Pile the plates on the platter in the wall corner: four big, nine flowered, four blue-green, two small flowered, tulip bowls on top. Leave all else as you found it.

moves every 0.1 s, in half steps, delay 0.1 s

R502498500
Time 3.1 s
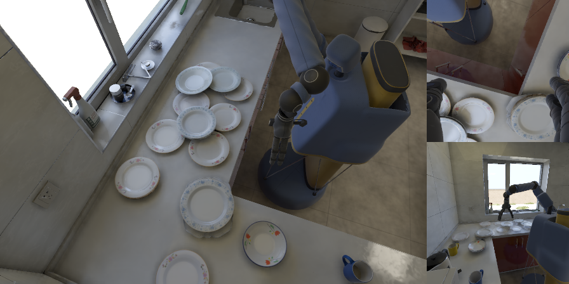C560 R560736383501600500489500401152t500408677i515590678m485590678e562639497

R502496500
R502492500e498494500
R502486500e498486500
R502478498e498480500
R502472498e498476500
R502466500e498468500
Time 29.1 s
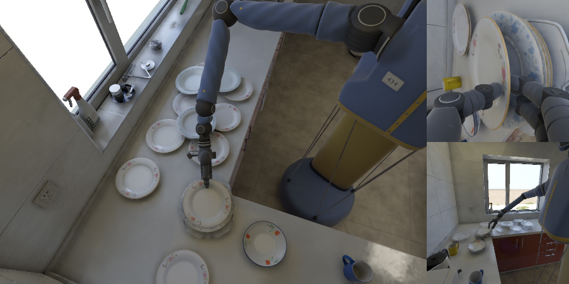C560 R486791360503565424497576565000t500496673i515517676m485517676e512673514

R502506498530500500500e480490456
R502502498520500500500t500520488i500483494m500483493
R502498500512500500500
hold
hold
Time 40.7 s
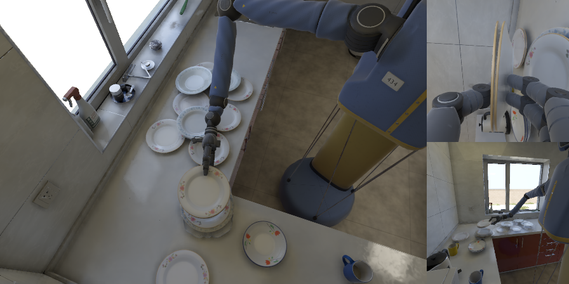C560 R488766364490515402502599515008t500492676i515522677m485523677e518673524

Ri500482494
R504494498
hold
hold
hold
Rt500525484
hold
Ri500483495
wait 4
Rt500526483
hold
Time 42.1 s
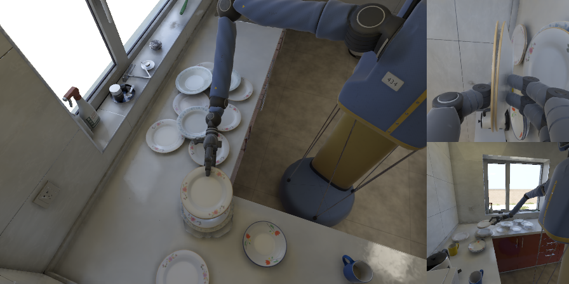C560 R489766364490515402502599515009t500492676i515523677m485523677e518673524

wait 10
Rm500484495
hold
hold
Rt500526483
Ri500483495
hold
hold
R502512494
R500534488t500526482
R498558482
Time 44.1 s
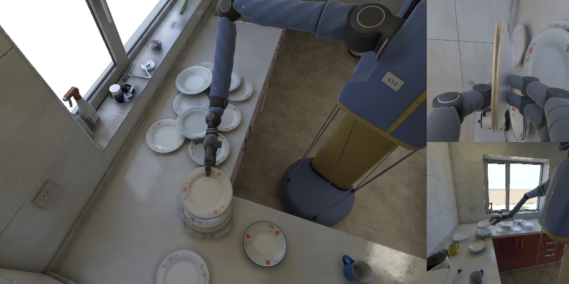C560 R489769363491515402501599515008t500492675i515523677m485523677e517676521

R496572482498500500500
R498562488500500500500m500483495e484536452
R502540496506500500500e490518470
R504518498516500500500t500525483
R504508500526502498500m500482495
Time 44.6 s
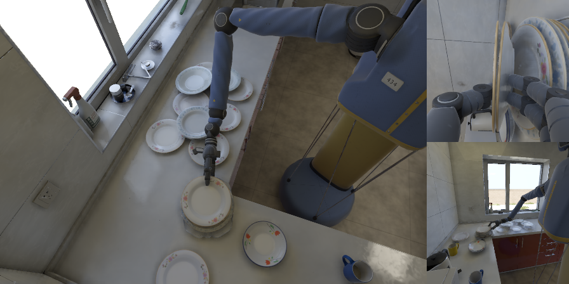C560 R488786360491521403502598521008t500494674i515524678m485524677e514681514

R502502498532502498500t500523485i500481494
R504502498534500496500m500481494
R502502496534500496500i500480494
R502502498534500498500t500520487i500480493m500480493
R502502498536498498500t500519488i500479493
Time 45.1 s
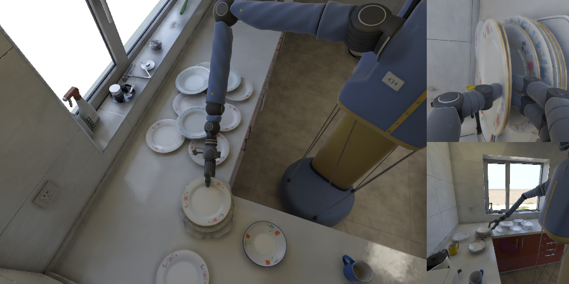C560 R488788359491549413505587549005t500497671i515524678m485525678e513671515

R502502498536500496500
R502502496536500496500t500518489e480472462
R504502496536500496500t500517490i500478492m500479492
R504500494530500498500t500516491
R504498496520500498500t500515492i500477491m500477491
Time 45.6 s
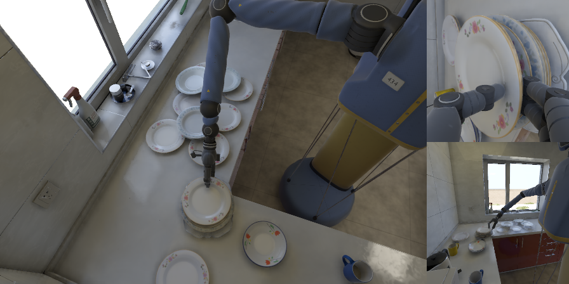C560 R488791359494574433507567574003t500500670i515525679m485526679e508664506

R504496498510500500500t500514493
Rt500513493i500476490m500476490
R504494500502500500500
R502494500t500512494i500475490
hold
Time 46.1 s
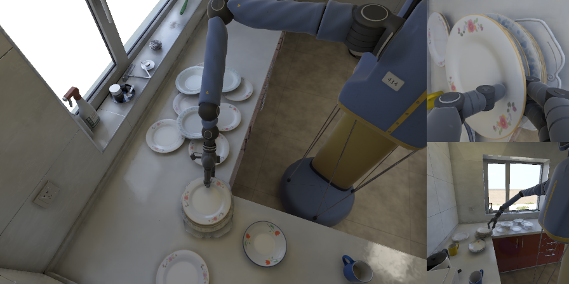C560 R488791359494578438508562578003t500500669i515525679m485526679e507664504

hold
hold
Rt500511495m500475490
hold
hold
Rt500511495i500475489m500475489
Rt500510495
Rt500510496
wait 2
Rt500510496
Rt500509496i500476490m500477490
R504496498512500500500t500504499i500488496m500488496
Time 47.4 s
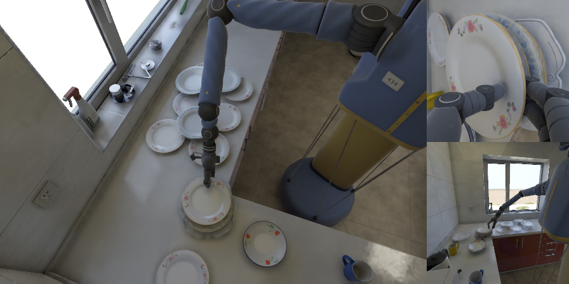C560 R488791359494578438508562578003t500500670i515525679m485526679e507664504

R506496494524500498500t500499500i500501500m500501500
R504494490532500496500t500498500i500501500m500501500
R502496494534500496500t500497500i500501499m500501499
R502496496532500498500t500497500i500501499m500501499
R502494492530500498500t500483504i500505499m500505499e478474414
